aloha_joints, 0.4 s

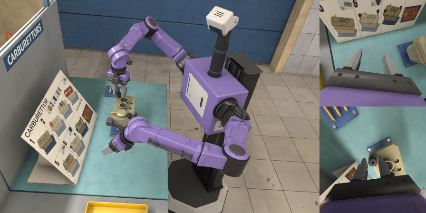R joints 134 32 62 95 93 104 148, 491 -128 143, 0 0 -100, -79 62 0, 33. L joints 110 56 78 98 89 63 -24, 607 172 113, 44 -47 -77, -73 -68 0, 60. Torso joints 654. Base. Camera 737 890 929, -33 -70 -64, -93 36 8
[1.921, 0.974, 1.370, 1.717, 1.549, 1.102, -0.413, 0.64, 2.333, 0.563, 1.077, 1.659, 1.624, 1.816, 2.576, 0.35, 0.654, 0.000, 0.000, 0.000]

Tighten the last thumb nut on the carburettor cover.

[1.921, 0.975, 1.370, 1.718, 1.548, 1.102, -0.413, 0.64, 2.328, 0.565, 1.085, 1.660, 1.616, 1.822, 2.036, 0.14, 0.654, 0.000, 0.000, 0.000]
